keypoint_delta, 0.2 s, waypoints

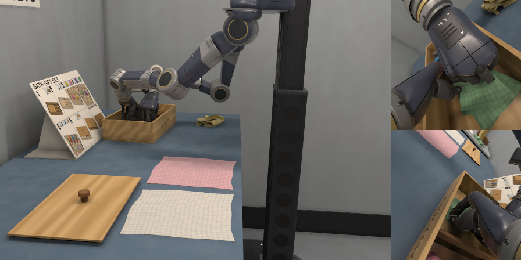R -179 435 1715, -1 100 0, -18 0 -98, 0, tips 15 37 124, 22 51 126, 6 51 126, -13 47 122, -28 49 109. L -267 435 1731, -1 100 0, -17 0 -98, 0, tips 16 -38 124, 21 -53 126, 8 -50 126, -13 -47 122, -27 -49 110. Base. Camera 475, 0 26 97, 100 -2 0

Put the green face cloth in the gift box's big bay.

R500502502501500501501500501t505534483i496480490m499489495r500500500l500500500 L500502501500499500500499500t504465482i498523489m497511494r500499499l500500500 B500500500
